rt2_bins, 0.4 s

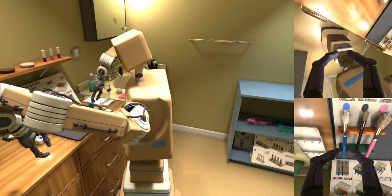R 366 -335 98, 36 -13 -92, 34 94 0, 18, tips 0 -17 145, 0 18 147. L 390 251 149, -18 -43 -88, 20 -89 40, 21, tips 0 19 146, 0 -19 147. Base. Camera -32 853 640, 3 -91 -41, -100 -3 -1

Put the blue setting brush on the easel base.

0 139 161 168 128 128 128 219 128 128 128 128 128 128 128 128 128 128 128 128 213 128 128 128 128 128 128 128 128 128
